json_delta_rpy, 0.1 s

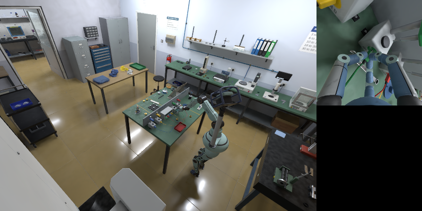R 685 -151 57, 74 -6 -67, 27 -89 37, 7, tips 0 -13 145, 6 4 142, -12 8 145. Base. Camera -222 1513 1551, 50 -62 -61, -76 -65 5

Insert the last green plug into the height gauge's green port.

{"arm": {"position": {"x": 1.6, "y": 0.0, "z": -0.1}, "grip": 0.00, "index": {"index_x": -1.8, "index_y": -1.1, "index_z": -1.6}}}
